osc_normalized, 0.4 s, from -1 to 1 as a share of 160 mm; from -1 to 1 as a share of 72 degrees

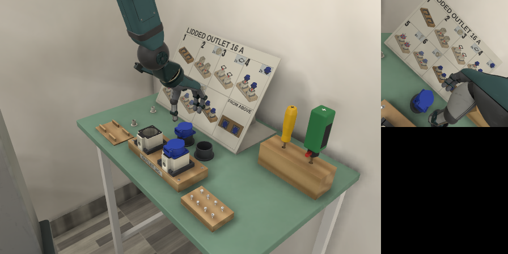R 203 -545 116, -1 0 -100, 23 -97 0, 66, tips 16 6 125, 24 87 125, 7 87 126. Base. Camera -561 -176 608, 75 -38 -54, -44 -90 1

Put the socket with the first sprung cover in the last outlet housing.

[0.000, 0.000, 0.000, 0.000, 0.000, 0.000, -0.38, 0.000, 0.000, 0.000, 0.000, 0.000, 0.000, 0.000, 0.000, 0.000, 0.131, 0.000, 0.000]
